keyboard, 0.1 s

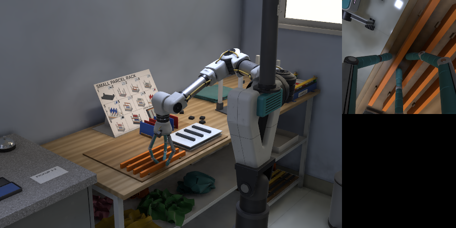R -39 917 1795, -1 100 0, -75 0 66, 34, tips 0 -24 200, 20 12 199, -20 12 199. Base. Camera 945, 0 36 93, 100 0 0

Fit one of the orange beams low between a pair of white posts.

> x2 thumb 0 3 -1 index -2 -1 0 middle 2 -2 0
